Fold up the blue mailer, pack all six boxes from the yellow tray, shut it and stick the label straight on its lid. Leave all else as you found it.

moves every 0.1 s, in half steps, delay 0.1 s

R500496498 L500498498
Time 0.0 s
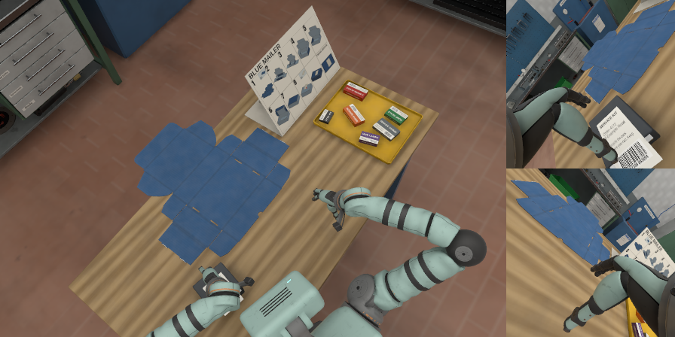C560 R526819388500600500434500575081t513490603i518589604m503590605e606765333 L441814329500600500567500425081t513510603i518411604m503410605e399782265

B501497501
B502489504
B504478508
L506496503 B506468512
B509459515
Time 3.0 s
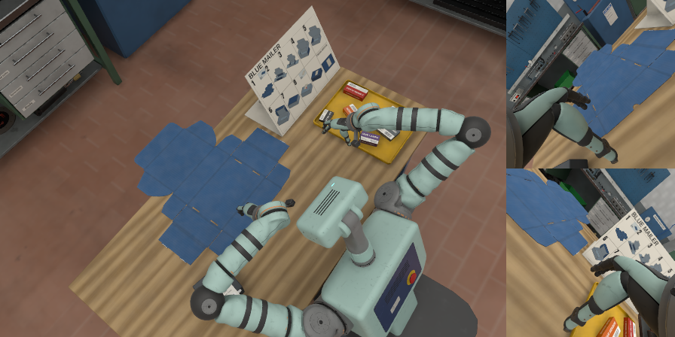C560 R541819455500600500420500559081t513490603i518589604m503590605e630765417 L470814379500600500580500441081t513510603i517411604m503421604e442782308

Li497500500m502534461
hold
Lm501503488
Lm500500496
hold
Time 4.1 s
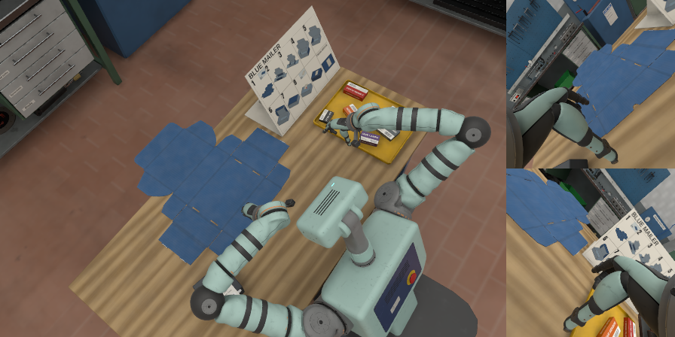C560 R541819455500600500420500559064t513490603i514589604m504544583e630765417 L470814379500600500580500441061t513511603i513411604m505463562e442782307

hold
Rm500499496
hold
Rm500500499e503514521
Re511536538
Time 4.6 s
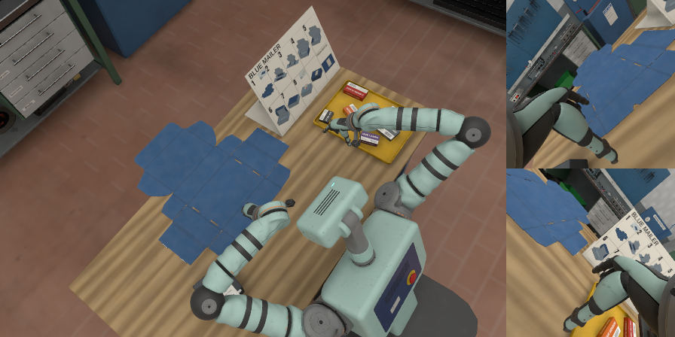C560 R541819455500600500420500559061t513489603i513589604m505536563e630765417 L470814379500600500580500441061t513511603i513411604m505463562e442782307

Re512546546
Re507548548
Re506546545
Re501540538
hold
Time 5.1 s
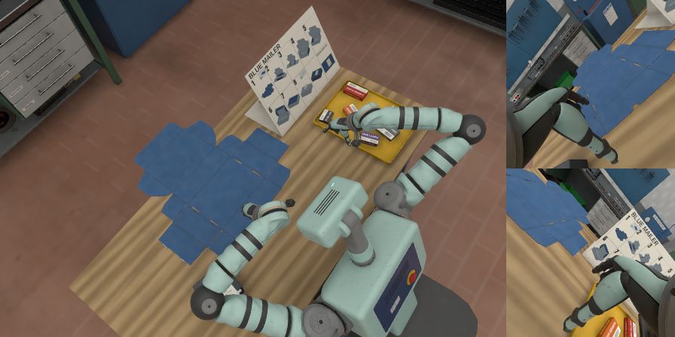C560 R541819455500600499420500559061t513489603i513589604m505536562e634777427 L470814379500600500580500441061t513511603i513411604m505463562e442782307

hold
hold
Le501496496
Le510472485
Le517456478
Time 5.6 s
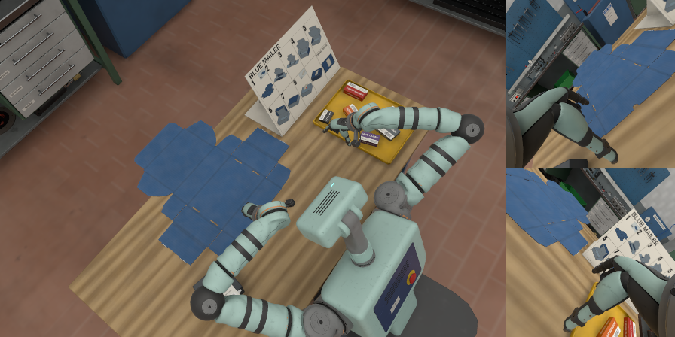C560 R541819455500600500420500559061t513489603i513589604m505536562e634779429 L470814379500600500580500441061t513511603i513411604m505463562e442781307

Le521454479
Le525452479
Le521462483
hold
hold
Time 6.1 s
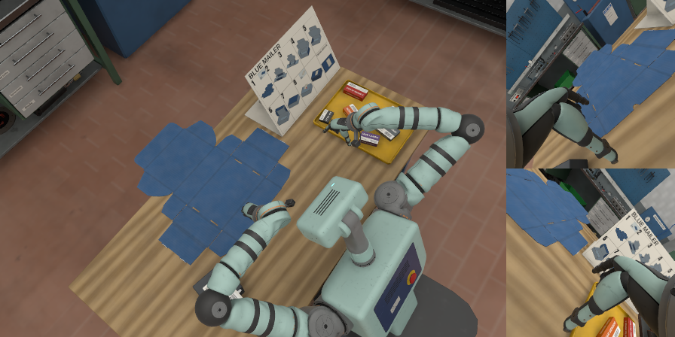C560 R541819455500600500420500559061t513489603i513589604m505536562e634779429 L470814379500600500580500441061t513511603i513411604m505463562e448768301

hold
R473504506498500500500t500504501i500497501 L473506502500500498500t500496501i500503501
R443512516496502501500t500508501i500492501 L445516506503500496500t500492501i500508501
R426518522496504501500t500511497i500489497 L428524508503498494500t500489497i500511497
R420520523496502499500t500512491i500487490 L420524509t500488491i500513490
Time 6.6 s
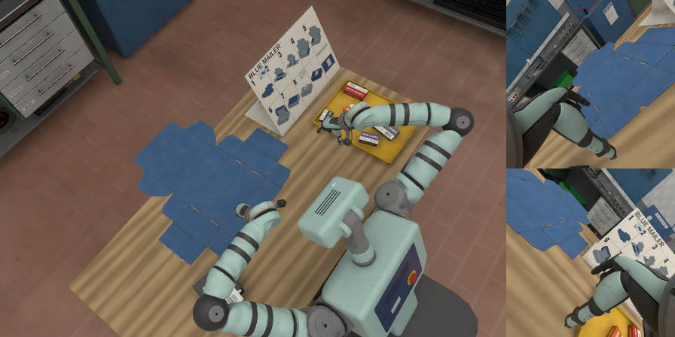C560 R533821457500600497420502560052t513495604i513583605m505536562e628780437 L462817380502600501581499441052t513505604i513417605m505463562e446772299

R416520522496502501500t500512487i500489487 L418524510503500496500t500488487i500511487
R412520524495504503500t500509490i500493491 L416526510503500494500t500491490i500507491
R407522525496504501500t500508498i500494499m500500499e393572569 L412526509503498494500t500492498i500506499m500500499
R405522527496504501500t500499499i500500498m499500500e392558551 L407528511503498494500t500501499i500500498m500501500
R403522528496504501500t500503499i500498499m499500500e390556537 L406530511505498495500t500497499i500502499m500501500
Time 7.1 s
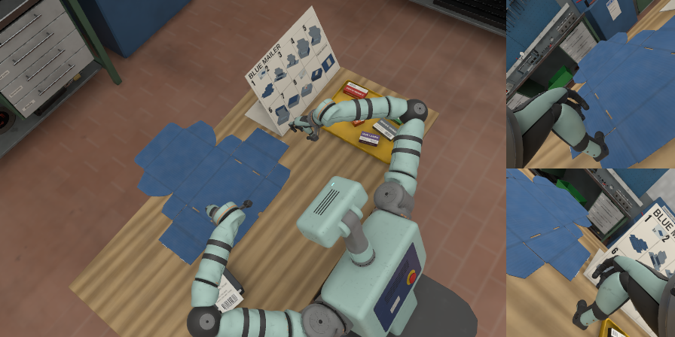C560 R509828465500600491422505562028t513511593i513567594m505537562e603796459 L438825384508600502581494442028t513489593i513433594m505463562e440784295

R403524528496502501500t501512497i502488496m500500498e391552525 L407528511505498497500t501488497i502512496m500500498
R405524527496502501500t500499498i500501499m501500500 L409528513503500496500t500501498i500499499m500499500
R407522525495504503500t500497499i500503500 L411526513503500494500t499503499i499497500
R412522524495504503500i499507500 L415526512505498495500t499506499
R416520524498502502500m500500501 L420524511505498497500m500500501
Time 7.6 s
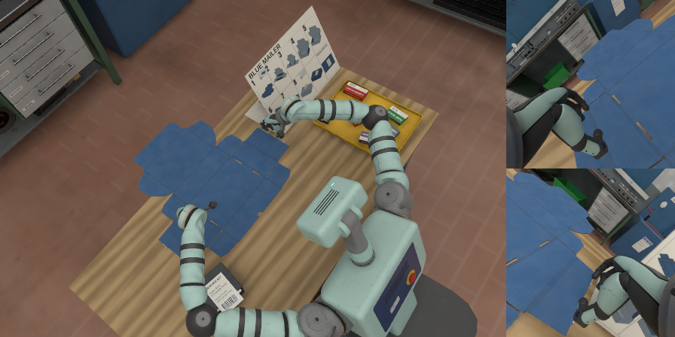C560 R482835472500599484424510564027t513512591i514566592m506536562e575808465 L412834388515599504581490442027t513488591i513434592m505463562e437794298

R424518523498502502500 L426522510504500499500
R430514520498504502500 L434520509502498498500
R439512515 L442516508502498498500
R450510513499502504500 L454510508504500499500
R473504508 L475506504
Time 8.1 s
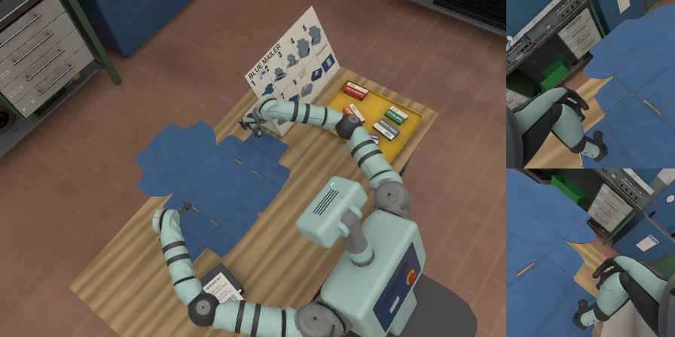C560 R463840478500598481425513565029t513511591i513568591m506536562e553813460 L394840390518598505581488443029t513489591i513433592m505463563e436801306

R494498501
hold
hold
hold
hold
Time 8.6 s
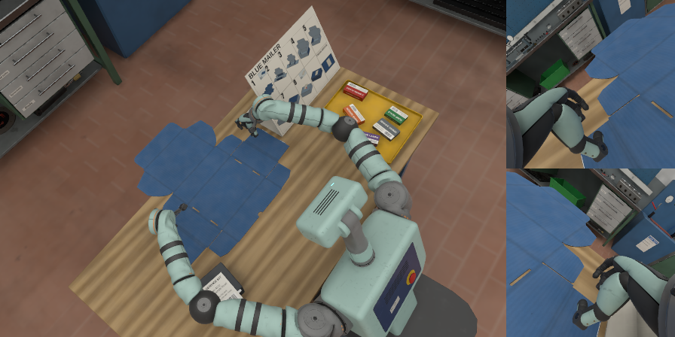C560 R460841479498598481425511565029t513511591i513568591m506536562e550813459 L390841391518598507581489443029t513489591i513433592m505463563e437803309

R502496498 L504494499
R504494499
hold
L504496499
hold
hold
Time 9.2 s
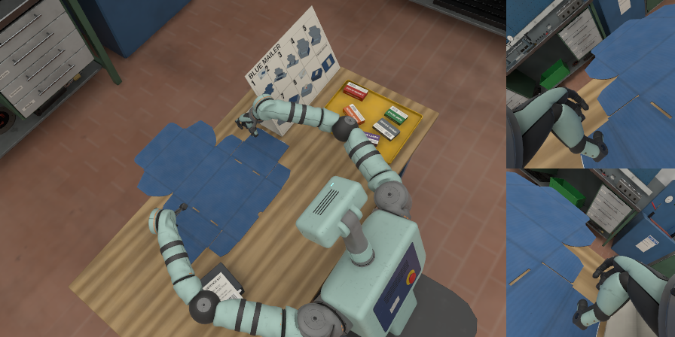C560 R460841479498598481425511565029t513511591i513568591m506536562e550813459 L390841391518598507581489443029t513489591i513433592m505463563e437803308

R501514496 L501514496
R501530494 L501532496
R501536496 L498538498
R501534496 L498534498
R503528496 L500526498
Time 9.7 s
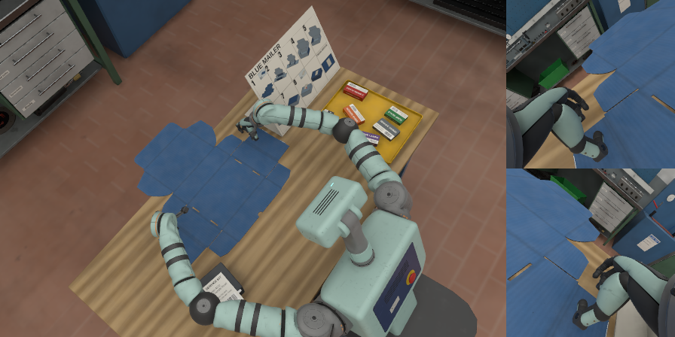C560 R460848479498598481425511565029t513511591i513568591m506536562e551816459 L390848391518598507581489443029t513489591i513433592m505463563e436806308

R502520498 L505520497500500500500
R502512498 L505514497
R502508498 L502510498
R502504498
hold
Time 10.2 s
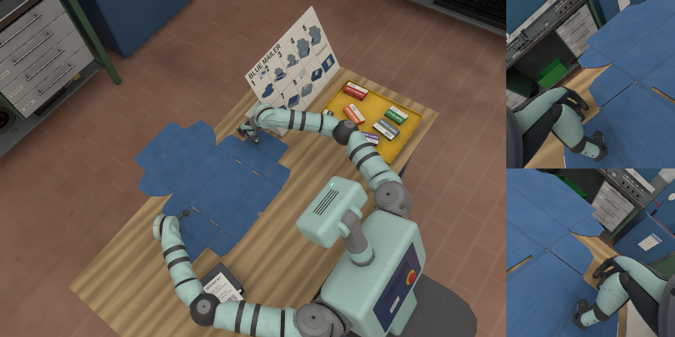C560 R460853479498598481425511565029t513511591i513568591m506536562e551819459 L390853391518598507581489443029t513489591i513433592m505463563e436809308

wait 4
R503496496 L503496496
hold
hold
hold
R502500498 L502500498
R502502498 L502502498
L502502498
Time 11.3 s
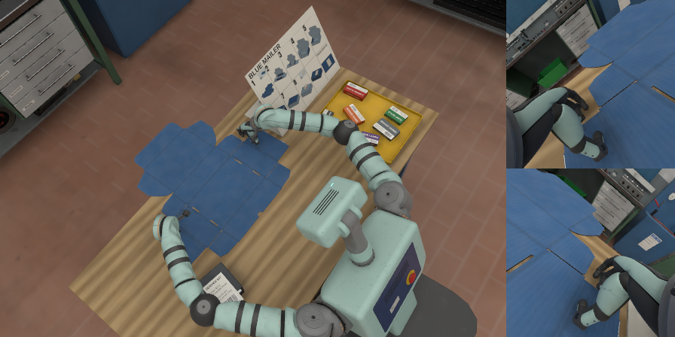C560 R460854478498598481425511565029t513511591i513568591m506536562e551820459 L390853391518598507581489443029t513489591i513433592m505463563e436809308

hold
hold
R495498491i500499501 L507498505i500499500
R490496484i499499501 L514496512
R488494482i499500502 L516496514
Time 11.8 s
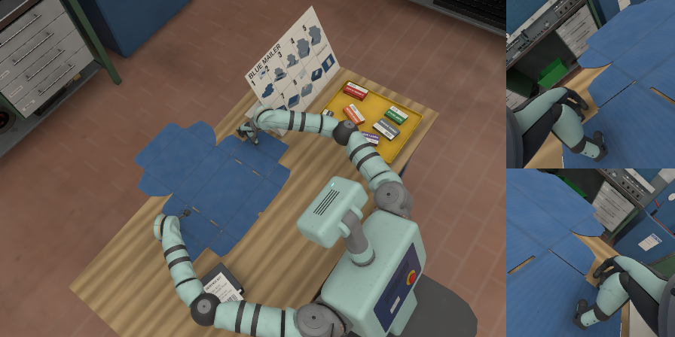C560 R459854478498598481425511565029t513511591i513568591m506536562e551820459 L390854391518598507581489443028t513489590i513433591m505463563e436809308

R490494484 L512496512
R495496489 L509496505
L506496501
hold
hold
R527498469500512500500i500500499 L497498504500514500500i500501501
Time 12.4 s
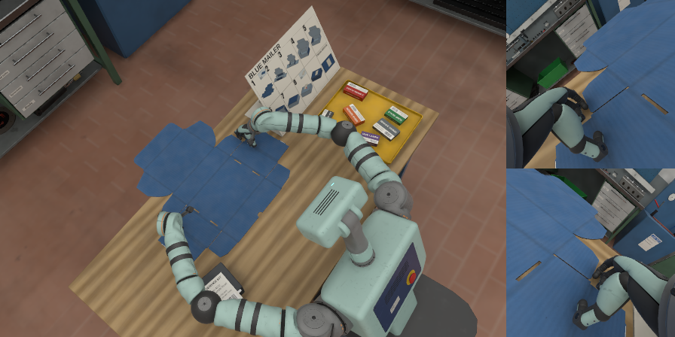C560 R457853475498598481425511566029t513511591i513568592m506536562e549820458 L392853394518598507581489443029t513489591i513432591m505463563e436809310

R555500443500524500500 L495498507500524500500
R565500439498524500500 L503498508500526500500
R566498447498522498500 L512498512500524500500
R569498459498516498500 L528500514500520500500e502502514
R570498476498510498500e553482512 L544500514500516500500
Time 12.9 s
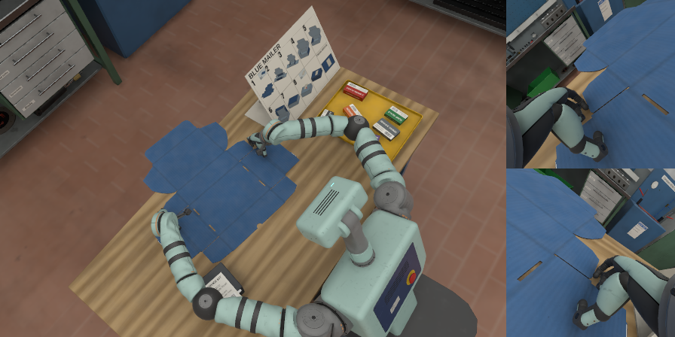C560 R468853465494598482437510577029t513511591i513569591m506536562e562818463 L391853395519598504572489431029t513489591i513432592m505463563e437811313

R570498492498506498500i500498500 L559498515
R562498505 L565500513
R538498505 L543500508
L518498503
R500498498
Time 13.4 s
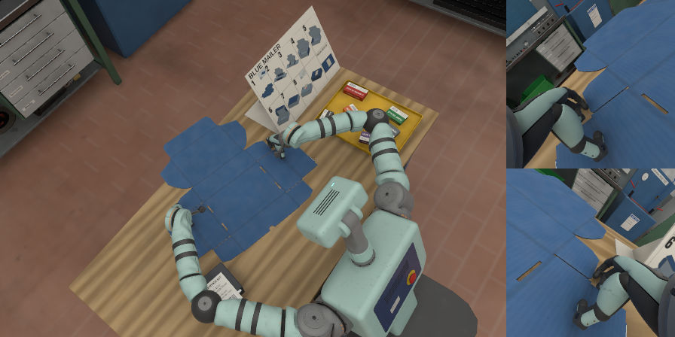C560 R486853463493598483444510582029t513511591i513568591m506536562e577813465 L404853399518598502566489425029t513489590i513432592m505463563e436809310

Ri500499501
R504498501498498500500 L510500499i500501500
R518498513498494500500 L534500503500496498500
R532498527500488500500 L558500502500492498500
R532498531500484500500 L569498498500488500500
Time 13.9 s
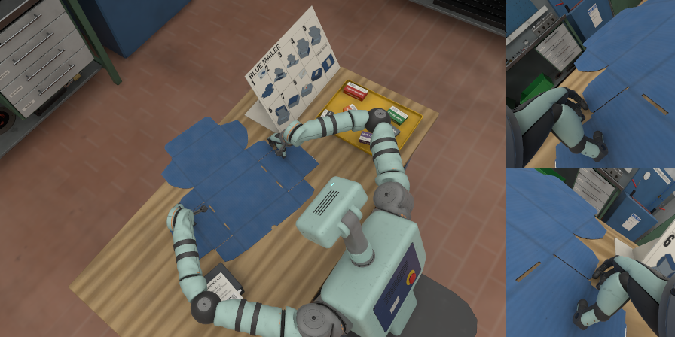C560 R488853464494598482442511581028t513511591i513567592m506536562e579813465 L407853399519598503567489427029t513489590i513432591m505463563e436808309

R524498532500484500500i500501500 L570498492498486500500
R517498523500482500500 L568498479498484498500i500502500
R517498510500480500500 L567500469500484498500
R516498498500482500500 L569498459500484498500
R518498486500482500500 L570498451498484498500
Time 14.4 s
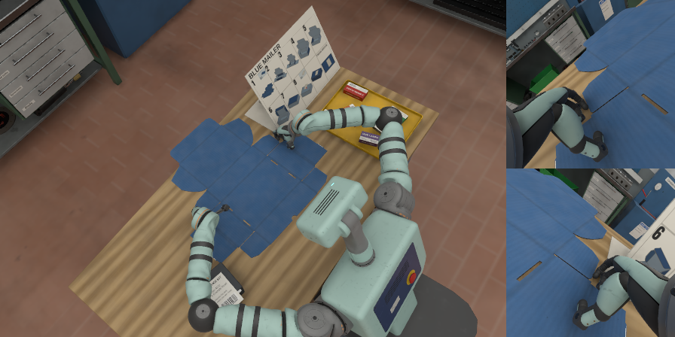C560 R495853472497598481430511571029t513511591i513568591m506536562e588811464 L424853395518598506577490437029t513489590i513432591m505463563e436804302

R524498477500484500500 L568498447498486498500
R527498469498486500500 L569498445498490498500
R533498464498488498500 L566498447498492500500
R540498463500490498500i500498500 L565498453498494500500
R546500464 L565498459498496498500
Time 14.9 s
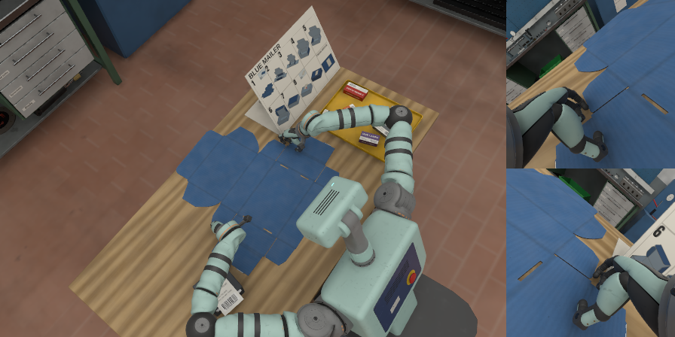C560 R502853466499598481422511562029t513511591i513569592m506536562e596808463 L442853381517598508585490448029t513489590i513432591m505463563e436799293

R550498463498496500500 L564498463e503484492
R556498464 L562500464
R558498464 L561498468
R560498464i500498500 L561498472
R559498466 L556500476
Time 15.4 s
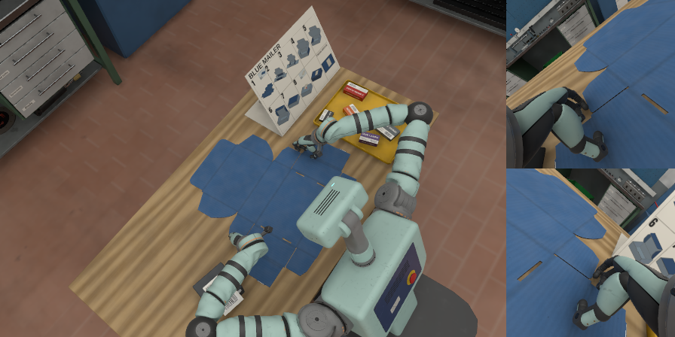C560 R516853458499598481420511560029t513511591i513568591m506536562e609797457 L458853371517598509586489450029t513489590i513432591m505463563e437795290

R538498477498500500500 L537500485498504498500
L515498494
R501500494 Li501502500
hold
R501498496 L502498498
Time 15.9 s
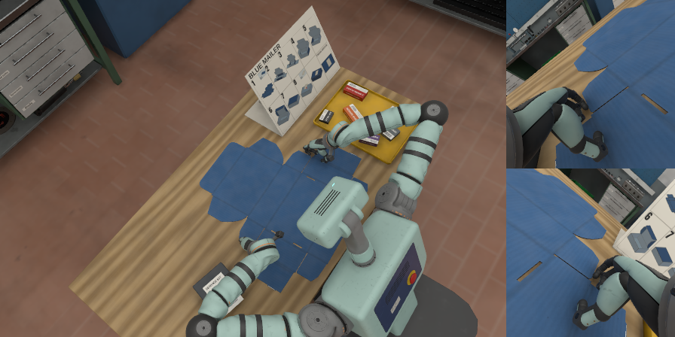C560 R524853454499598481421511560029t513511591i513568591m506536562e615788451 L466853367518598508586489450029t513489590i513433591m505463563e437793291

R507494505 L497494492
R514486514 L490486482
R512456512 L491456480i499499500
R506426503i500501500 L490428484
R497420490502496500500 L479422489502504502500
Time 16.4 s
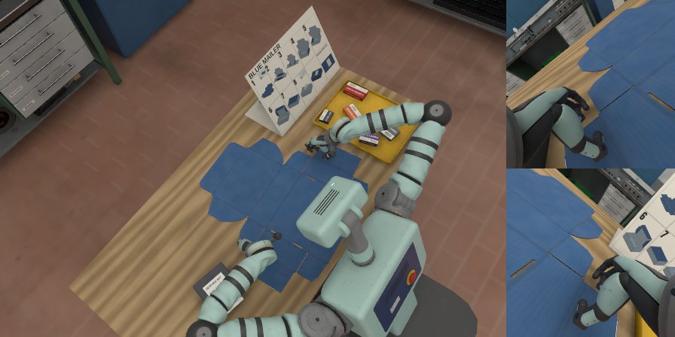C560 R526849456499598481421511560028t513511591i513566591m506536562e618785448 L464849365518598508585488449028t513489590i514434591m505463563e439791286

R487426476502490500500 L465426491501510504500i500499500
R478432458504486503500 L451432493501516504500
R471436447505482505500 L440436495501522506500
R473444448503482505500 L442444496503522507500
R478454456503486505500 L452454497503516507500
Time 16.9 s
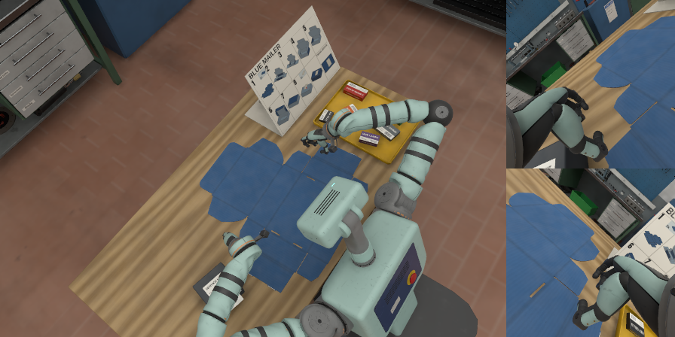C560 R521829448499599484415508552029t513511591i513567591m506536562e616785449 L453829363515599507579492439029t513489590i513432591m505463563e443786273

R488472474502492502500 L474474498501510504500
L492490499
hold
hold
R502498498
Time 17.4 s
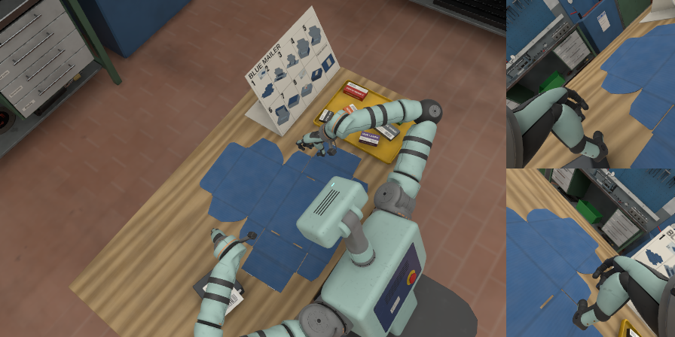C560 R518823442499599485411506546029t513511591i513567591m506536562e612790453 L446823363513599507574495433029t513489590i513432591m505463563e444786270

hold
L502500498
R502500498
hold
hold
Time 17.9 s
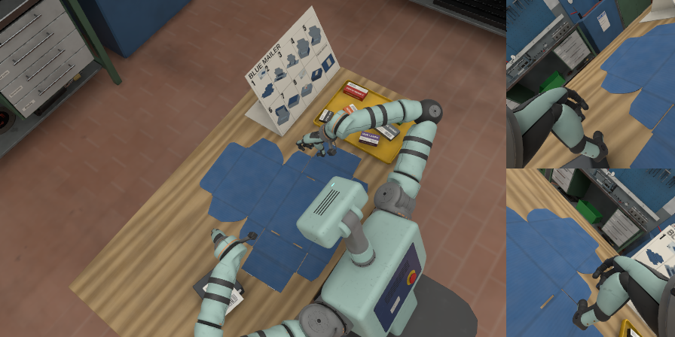C560 R518824442499599485411506546029t513511591i513567591m506536562e612790453 L446824363513599507574495433029t513489590i513432591m505463563e444786270

hold
R502490498 L502490498
R505472497502500502500e495492505 L505472497502500502500e499490504
R505456497e495480507 L505456497e502478502
R507452497e493478509 L505452495e506468503
R502466498e486486512 L502466498e501476506
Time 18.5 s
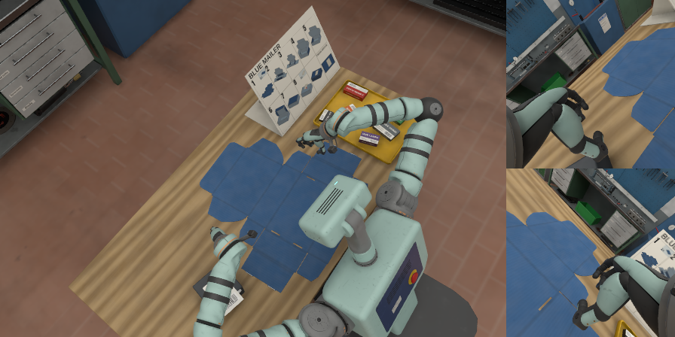C560 R518818442498599486411505546029t513511591i513567591m506536562e612786453 L446818363512599508574496433029t513489590i513432591m505463563e445783270

R497484504500500498500e486494510 L495484503
R495500503498500498500 L493500503498500498500
Le493514505
L500498500
hold
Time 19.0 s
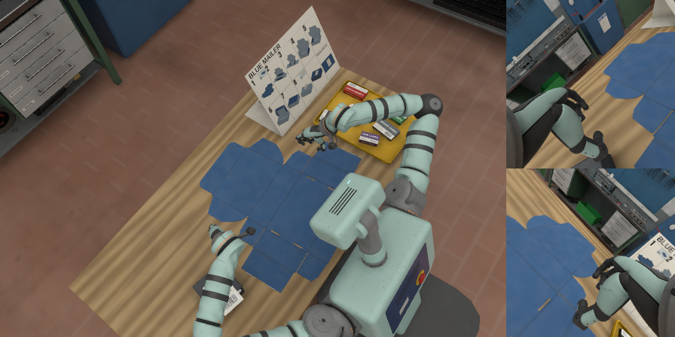C560 R518815442499599485411506546029t513511591i513567591m506536562e611784455 L446815363514599507574495433029t513489590i513432591m505463563e445781270

hold
B499499500
B496494502
L502496498 B492486506
B488479510
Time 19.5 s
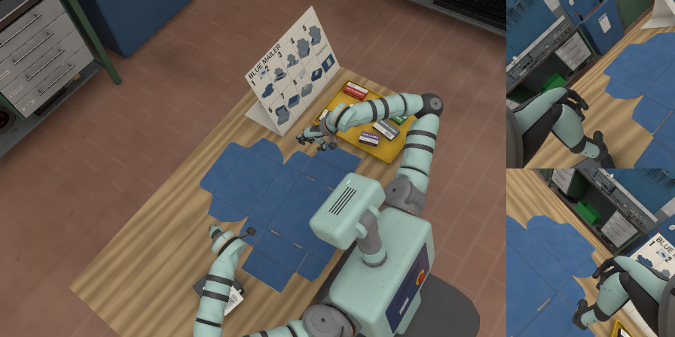C560 R518814442499599485411506546029t513511591i513567591m506536562e612784455 L446815363514599507574495433029t513489590i513432591m505463563e446781271

B483471512
B479464515
B476458518
B473453520
B470448522
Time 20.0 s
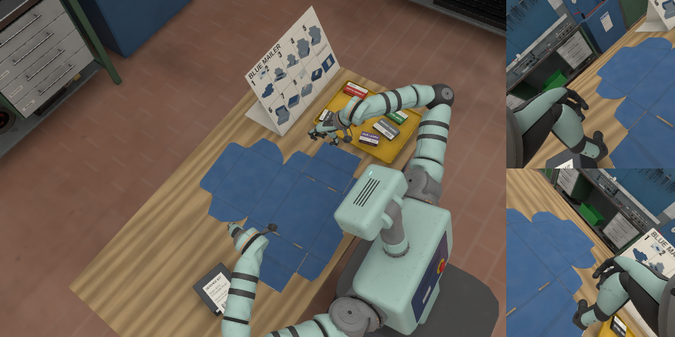C560 R529814447499599485409506542029t513511591i513567591m506536562e623784465 L461814364513599508577495436029t513489590i513432591m505463563e467781272

B468445523
B467443524
B466442525
B466441525
B467442525
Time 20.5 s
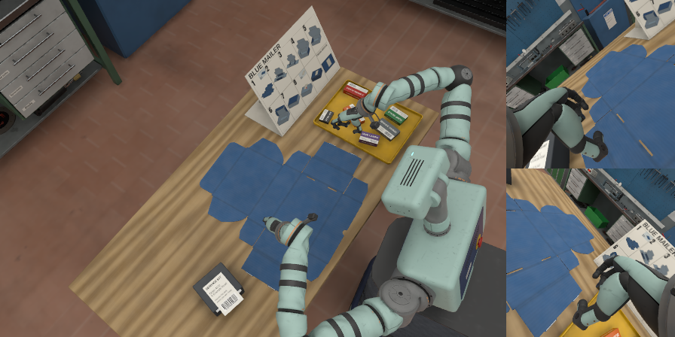C560 R551814458501599485406506532029t513511591i513567591m506536562e642784484 L492814369512599509583495444029t513489590i513432591m505463563e504781277

B468444524
B470448522
B472452520
B475457518
B479463516
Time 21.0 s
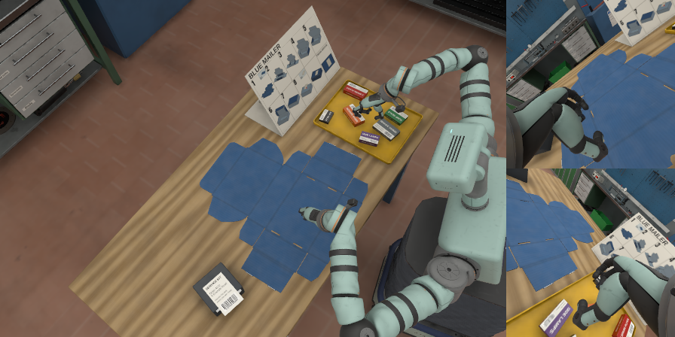C560 R571814470502599485403506524029t513511591i513567591m506536562e658784504 L520814376511599510587495452029t513489590i513432591m505463563e539781286

B483470513
B486477510
B491485506
B496493503
hold
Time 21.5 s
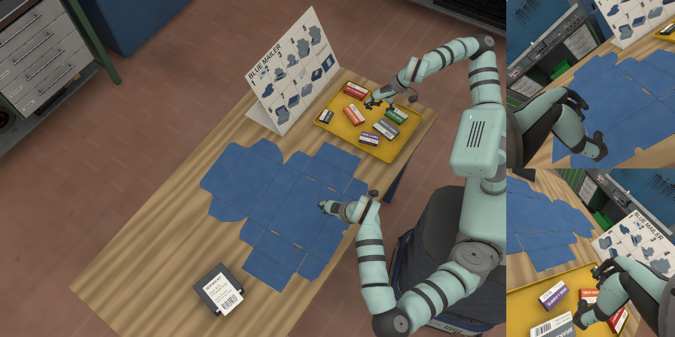C560 R580814477503599485402506520029t513511591i513567591m506536562e665784515 L533814381511599510589495456029t513489590i513432591m505463563e557781291

hold
hold
hold
hold
Re498496500
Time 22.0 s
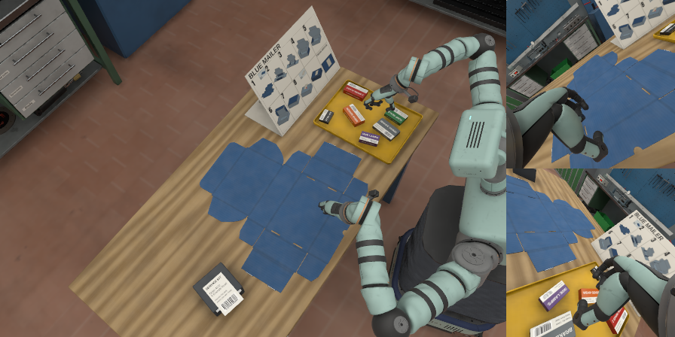C560 R580814477503599485402506519029t513511591i513567591m506536562e666784515 L533814380511599510590495456029t513489590i513432591m505463563e558781291

Re503484496 L500498498
Re503480494
Re501480494
hold
Re499486496
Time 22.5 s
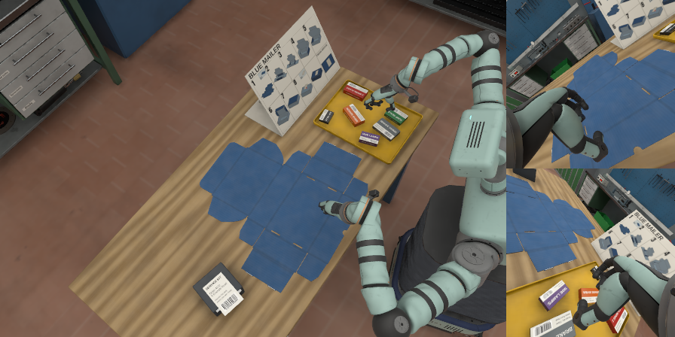C560 R580814477503599485402506519029t513511591i513567591m506536562e668779513 L533815380511599510590495456029t513489590i513432591m505463563e558781291

hold
Re499488496
hold
Re501488496
hold
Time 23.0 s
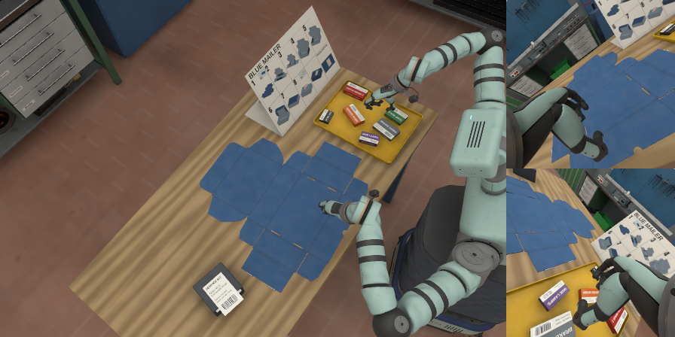C560 R580814477503599485402506519029t513511591i513567591m506536562e669776512 L533814380511599510590495456029t513489590i513432591m505463563e558781291

Re495490495
hold
Re497488495
hold
Re497488495
